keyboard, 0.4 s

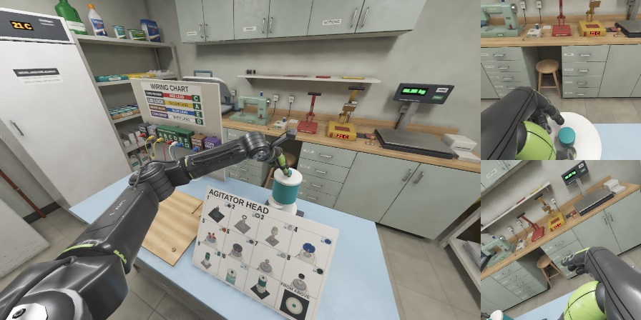R 504 178 143, -60 38 70, 77 4 63, 96, tips 15 -12 123, 21 106 124, 4 106 125, -13 107 122, -28 104 102. L 178 356 498, 56 82 -6, -14 3 -99, 20, tips 15 -22 124, 15 -71 125, 7 -44 73, -10 -41 64, -22 -40 57. Base. Camera 648, 0 53 85, 100 0 0

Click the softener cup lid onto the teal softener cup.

L> a31 r41 s41 x1 middle -1 0 1 ring 0 1 2 little 0 0 2
